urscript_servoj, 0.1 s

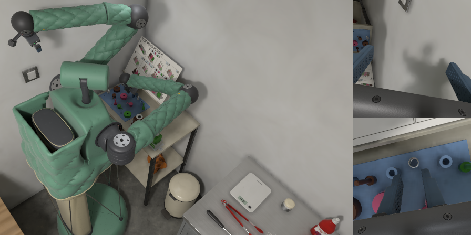R joints 90 -4 -112 102 -121 78 -66, 605 286 87, 43 0 -90, 0 -100 0, 29. L joints 134 -14 9 136 -149 -96 -158, 8 366 748, 23 51 -83, -12 86 50, 110. Torso joints 752. Base. Camera -418 -879 1713, 52 38 -76, 72 -68 15
servoj([1.5621, -0.0704, -1.9523, 1.7796, -2.1076, 1.3663, -1.1445]) # right
rq_move(187) # right
servoj([2.3318, -0.2430, 0.1582, 2.3821, -2.5955, -1.6760, -2.7590]) # left
rq_move(0) # left
set_torso([0.752])
set_base([0.000, 0.000, 0.0000])

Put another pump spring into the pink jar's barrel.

servoj([1.5429, -0.0715, -1.9724, 1.7545, -2.1335, 1.3428, -1.1477]) # right
servoj([2.3346, -0.2427, 0.1585, 2.3818, -2.5958, -1.6749, -2.7601]) # left
set_base([0.000, 0.000, -0.0001])
